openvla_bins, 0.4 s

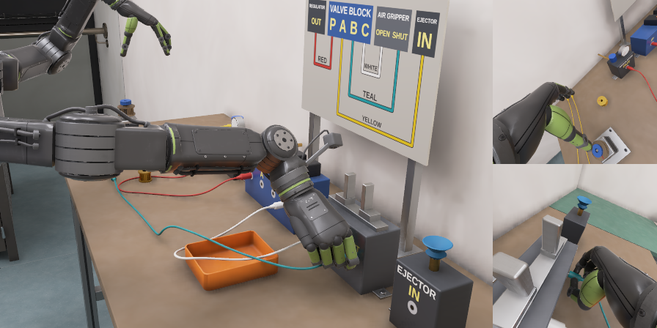R 156 167 860, 30 84 45, 40 32 -86, 1, tips 18 35 106, 18 57 108, 6 45 63, -10 43 57, -22 42 51. L -276 -307 1425, 0 93 35, -97 8 -21, 96, tips 15 12 123, 21 -106 124, 4 -106 125, -13 -107 122, -28 -104 102. Base. Camera 508, 0 -93 -36

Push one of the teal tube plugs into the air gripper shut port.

133 125 134 128 128 128 0 128 128 128 128 128 128 128 128 128 128 128 128 128 128 128 128 128 128 128 128 128 255 128 128 128 128 128 128 128 128 128 128 128 128 128 128 128 128 128 128
